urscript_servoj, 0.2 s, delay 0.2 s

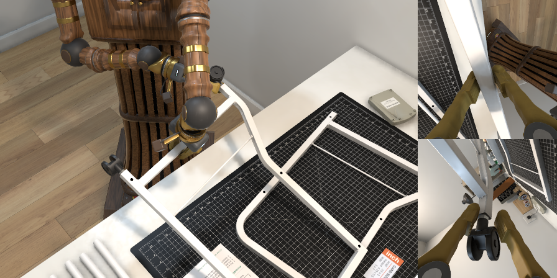R joints 17 0 119 105 17 29 139, 350 238 986, 39 92 -11, -74 24 -62, 25. L joints 110 -11 -16 55 36 -75 130, 557 155 965, -27 -26 -93, -55 -75 37, 17. Torso joints 457. Camera 1299 251 1878, -65 -2 -76, -5 100 1
servoj([0.3017, -0.0055, 2.0786, 1.8370, 0.3048, 0.5076, 2.4268]) # right
rq_move(190) # right
servoj([1.9151, -0.1965, -0.2856, 0.9619, 0.6306, -1.3106, 2.2661]) # left
rq_move(213) # left
set_torso([0.457])

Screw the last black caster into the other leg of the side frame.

servoj([0.3039, -0.0083, 2.0820, 1.8446, 0.3019, 0.5273, 2.4298]) # right
rq_move(200) # right
servoj([1.9180, -0.1971, -0.2853, 0.9646, 0.6318, -1.3118, 2.2677]) # left
rq_move(254) # left
